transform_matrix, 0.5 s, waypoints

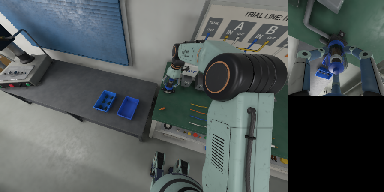R 549 194 89, 0 0 -100, -100 -1 0, 45, tips 0 -31 146, 27 15 147, -26 15 146. Base. Camera 44 232 647, 51 17 -84, 31 -95 0
matrix: 0.008 -1.000 0.000 0.549 -1.000 -0.008 -0.001 0.194 0.001 0.000 -1.000 0.089; gripper: 0.045; thumb: 0.000 -0.031 0.146; index: 0.027 0.015 0.147; middle: -0.026 0.015 0.146
base: 0.000 0.000 0.000

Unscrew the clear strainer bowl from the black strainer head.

matrix: -0.531 -0.848 0.000 0.549 -0.848 0.531 -0.001 0.194 0.001 -0.001 -1.000 0.090; gripper: 0.059; thumb: 0.000 -0.037 0.146; index: 0.032 0.018 0.147; middle: -0.032 0.019 0.146
